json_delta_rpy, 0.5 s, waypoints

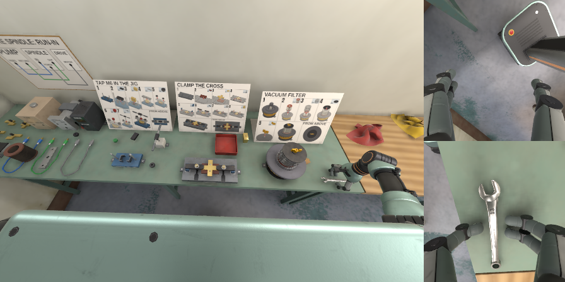R 372 -643 863, 0 0 -100, 100 -4 0, 32, tips 0 -25 130, 12 24 131, -12 24 131. L 108 330 832, 0 0 -100, -64 -77 0, 126, tips 0 75 145, 12 -74 147, -12 -74 147. Base. Camera 120 1 1609, 54 2 -84, 3 -100 0

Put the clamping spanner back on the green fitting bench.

{"right": {"position": {"x": 0.3, "y": -1.0, "z": 17.6}, "rotation": {"roll": 0.1, "pitch": -0.1, "yaw": 0.0}, "grip": 0.26, "thumb": {"thumb_x": 0.0, "thumb_y": 0.0, "thumb_z": -0.2}, "index": {"index_x": 0.0, "index_y": 0.3, "index_z": -0.1}, "middle": {"middle_x": 0.0, "middle_y": 0.3, "middle_z": -0.1}}, "left": {"position": {"x": 0.2, "y": 0.3, "z": -0.2}}, "base": {"forward": 0.0, "left": -0.4, "turn_left": 0.0}}
